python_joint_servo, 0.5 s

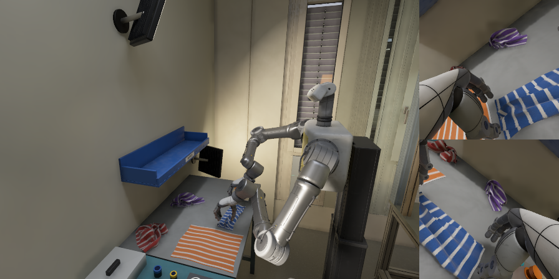R joints 62 48 -87 122 -155 79 -81, 480 -119 67, 0 1 -100, 100 0 0, 52, tips 13 17 134, 25 85 135, 7 85 136, -11 85 131. L joints 22 32 -61 124 -1 -91 71, 494 100 67, 0 0 -100, -100 0 0, 51, tips 13 -17 134, 25 -85 135, 7 -85 135, -11 -85 132. Torso joints 851. Base. Camera 216 1178 831, 31 -91 -28, -95 -32 -1
right.servo_j([1.077, 0.832, -1.515, 2.138, -2.702, 1.379, -1.413])
right.gripper.move(0.052)
right.move_thumb(0.013, 0.017, 0.134)
right.move_index(0.025, 0.085, 0.135)
right.move_middle(0.007, 0.085, 0.136)
right.move_ring(-0.011, 0.085, 0.131)
left.servo_j([0.378, 0.557, -1.057, 2.159, -0.016, -1.585, 1.245])
left.gripper.move(0.051)
left.move_thumb(0.013, -0.017, 0.134)
left.move_index(0.025, -0.085, 0.135)
left.move_middle(0.007, -0.085, 0.135)
left.move_ring(-0.011, -0.085, 0.132)
torso.move(0.851)
base.move(0.000, 0.000, 0.000)

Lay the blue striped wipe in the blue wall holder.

right.servo_j([1.052, 0.796, -1.538, 2.166, -2.745, 1.423, -1.396])
right.gripper.move(0.034)
right.move_thumb(0.014, 0.025, 0.134)
right.move_index(0.025, 0.075, 0.135)
right.move_middle(0.007, 0.075, 0.135)
right.move_ring(-0.011, 0.075, 0.131)
left.servo_j([0.363, 0.549, -1.105, 2.160, -0.052, -1.573, 1.258])
left.gripper.move(0.035)
left.move_thumb(0.015, -0.025, 0.134)
left.move_index(0.025, -0.075, 0.135)
left.move_middle(0.007, -0.075, 0.135)
left.move_ring(-0.011, -0.076, 0.132)
